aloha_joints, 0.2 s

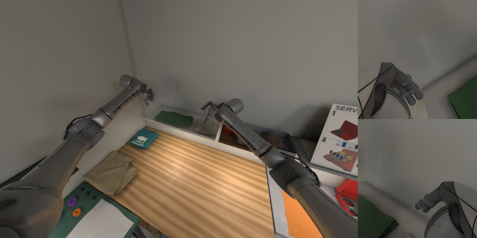R joints 54 27 -36 82 39 -53 50, 836 -62 422, 17 48 -86, 97 8 24, 100, tips 9 -8 133, 25 106 137, 7 111 136, -12 42 81. L joints 63 41 -33 63 53 -61 12, 891 332 462, 17 -4 -98, -96 20 -17, 45, tips 14 -20 134, 25 -81 135, 6 -81 135, -11 -82 132. Torso joints 925. Base. Head 8 35. Camera 146 13 860, 81 11 -58, 14 -99 0
[1.105, 0.723, -0.581, 1.098, 0.921, -1.058, 0.202, 0.43, 0.014, -0.020, 0.134, 0.025, -0.081, 0.135, 0.006, -0.081, 0.135, -0.011, -0.082, 0.132, 0.939, 0.480, -0.627, 1.439, 0.682, -0.931, 0.871, 0.97, 0.009, -0.008, 0.133, 0.025, 0.106, 0.137, 0.007, 0.111, 0.136, -0.012, 0.042, 0.081, 0.925, 0.000, 0.000, 0.000, 0.139, 0.610]

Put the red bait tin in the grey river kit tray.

[1.105, 0.723, -0.581, 1.098, 0.921, -1.058, 0.202, 0.43, 0.013, -0.020, 0.134, 0.025, -0.081, 0.135, 0.006, -0.082, 0.136, -0.011, -0.082, 0.132, 0.939, 0.480, -0.627, 1.439, 0.683, -0.931, 0.871, 1.00, 0.009, -0.010, 0.133, 0.026, 0.113, 0.135, 0.007, 0.113, 0.135, -0.011, 0.044, 0.072, 0.925, 0.000, 0.000, 0.000, 0.138, 0.612]
